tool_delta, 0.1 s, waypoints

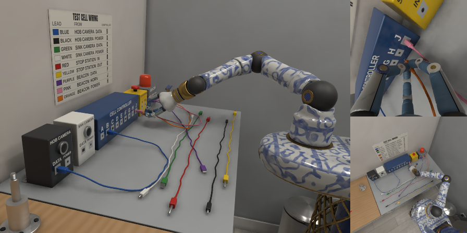R -97 376 1159, -79 58 21, 56 82 -14, 1, tips 0 -5 141, 11 1 144, -11 1 144. Base. Camera 433, 2 32 95, 100 -7 0

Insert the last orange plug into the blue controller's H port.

R497493515500500500526t500519486i467486472m533486472 B500500500
